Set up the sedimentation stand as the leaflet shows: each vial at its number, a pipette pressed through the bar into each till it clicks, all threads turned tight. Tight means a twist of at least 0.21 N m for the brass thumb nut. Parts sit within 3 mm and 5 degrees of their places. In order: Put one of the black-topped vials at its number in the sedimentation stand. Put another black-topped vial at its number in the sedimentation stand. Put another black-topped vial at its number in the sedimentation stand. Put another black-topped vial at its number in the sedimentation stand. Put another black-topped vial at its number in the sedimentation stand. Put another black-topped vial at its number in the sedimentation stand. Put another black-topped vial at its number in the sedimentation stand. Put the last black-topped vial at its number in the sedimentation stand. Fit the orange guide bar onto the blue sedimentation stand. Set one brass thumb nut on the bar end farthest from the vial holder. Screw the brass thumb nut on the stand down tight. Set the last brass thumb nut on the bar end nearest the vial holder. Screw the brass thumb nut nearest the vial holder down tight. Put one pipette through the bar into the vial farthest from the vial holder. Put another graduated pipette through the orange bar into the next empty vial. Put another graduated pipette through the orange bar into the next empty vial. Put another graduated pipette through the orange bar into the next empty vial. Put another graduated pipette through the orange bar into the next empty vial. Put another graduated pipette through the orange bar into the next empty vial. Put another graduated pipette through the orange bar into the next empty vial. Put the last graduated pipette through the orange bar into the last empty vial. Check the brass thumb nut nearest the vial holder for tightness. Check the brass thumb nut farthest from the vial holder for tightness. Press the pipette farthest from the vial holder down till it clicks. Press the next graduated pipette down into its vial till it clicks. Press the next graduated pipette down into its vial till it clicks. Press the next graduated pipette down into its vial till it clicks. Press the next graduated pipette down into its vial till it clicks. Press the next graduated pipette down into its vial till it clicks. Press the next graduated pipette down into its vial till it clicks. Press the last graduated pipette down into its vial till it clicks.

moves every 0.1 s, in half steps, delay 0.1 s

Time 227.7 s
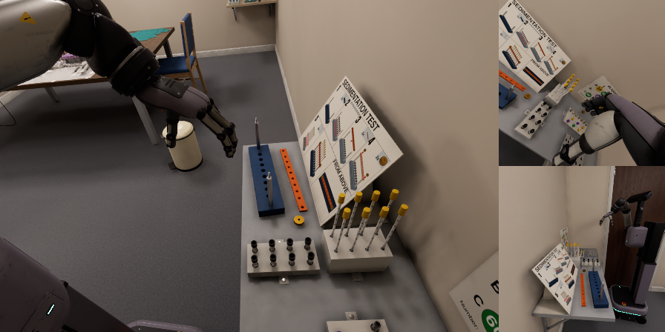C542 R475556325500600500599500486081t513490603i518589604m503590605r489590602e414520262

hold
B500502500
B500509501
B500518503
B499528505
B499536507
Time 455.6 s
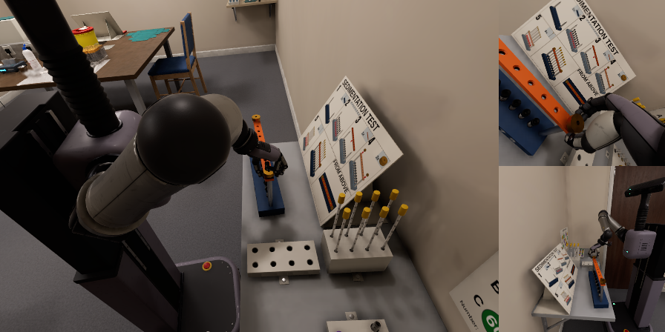C542 R501615367498600499599502516029t512518605i520561605m505560605r491534550e479536296

Rt501512497i499495499m500496498r500501498
R498498504500500500500i499493499
R498498504500542500500m500495499
R498498504500586500500i500492499r500500498
R498498504500622500500t501510498r500500498e514464620
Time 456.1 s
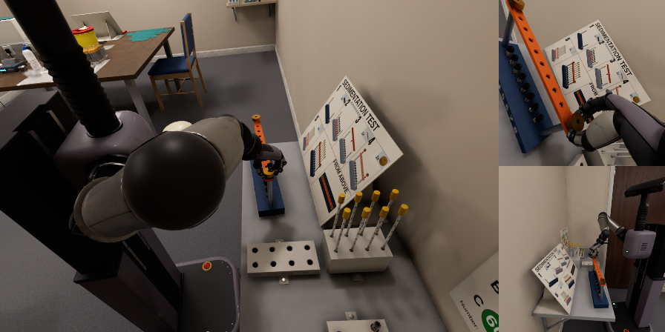C542 R501615367499600500594501533023t512523604i520560605m505558604r491535552e479537293

R498498504499640498500t502506499i499495499m500497500
R497498503499646498500t503508498m500497499r500501498e513484631
R498500501499648498500t504510498i499495499r500501498
R498500501499650498500t504512497m500497499e513510607
R498500501499642498500t503509498i499496499m500498499r500500499
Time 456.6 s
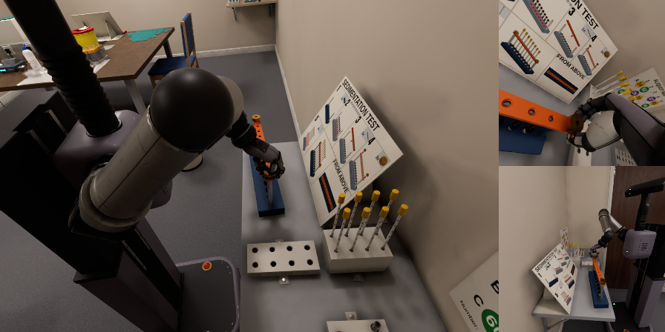C542 R501615367499600500585501447023t511522604i520558605m505557604r491535549e481533316

R498498501499608498500t501503500i500499500m500499500r500500501
R500498500497560500500t500499500i500501500m500501500
R502498499497488500500t500498500i500503500m500503500e500502494
R502500499500426500500t501497500i500504500m500504500
R500500500500382500500i500502500m500503500e494490429
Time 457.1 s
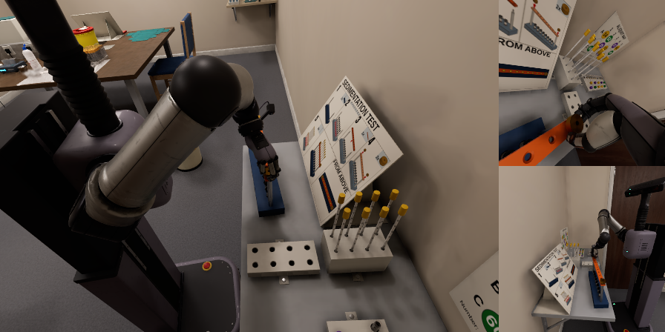C542 R501615367499600500551500414027t510519604i520560605m505558605r491536549e481535322

R499498498500360500500
R497498500500352500500e491500386
R497498500500348500500
R497498503500348500500r500499502
R497498503502356499500t501504500i500495500m500497501r500498506e488542360
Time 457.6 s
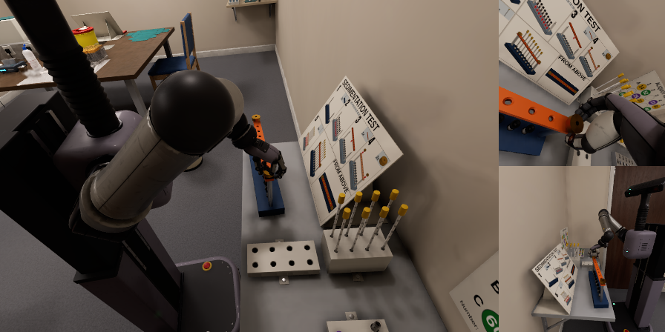C542 R501615367499600500599501487031t511518604i520562605m505561605r491536549e480534301

R497498503500394497500i500498499m500499500
Rt502509498i499496499m500497499r500500502
R498500501t502512497i499494498m500496498r500500498
R498500501500500500500t501507498i499495499m500498499
R498500501500542500500t500506499m500498500r500500498
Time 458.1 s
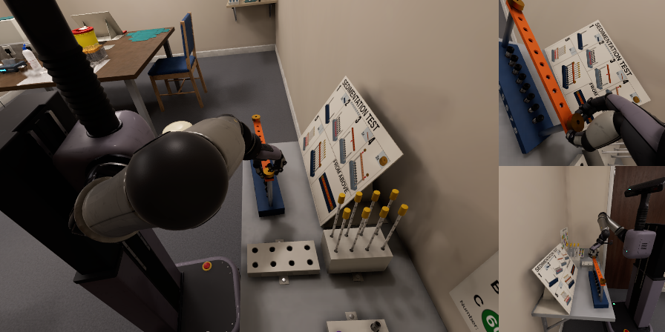C542 R501615367500600499591500542024t513523604i520560605m505558604r491534553e478539288

R498498501500586500500r500500498
R500498503500622500500r500500498e512464619
R500498503499640498500t500507498i499494499m500497499r500500498
R498500501499646498500e513484631
R498500501499648498500t501509498r500501498
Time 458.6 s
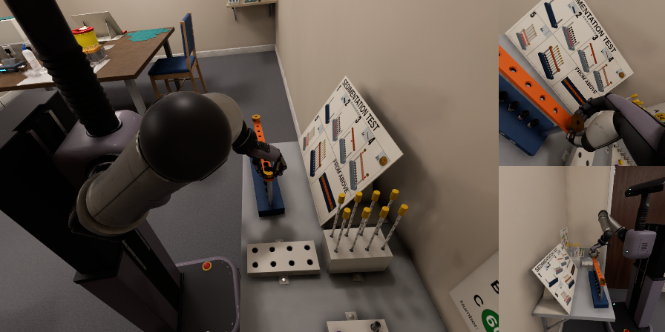C542 R501615367499600500600501492024t512522604i520559605m505558605r492534550e480534302

R497500500499648498500e512510606
R497498500499642498500t502508499i500497500
R497498500499606498500t501503500i500499500m500499500r500499500
R500498500499558498500t501499500i500501500m500501500r500499501
R500500500500486500500t501498500i500503500m500503500e502500493
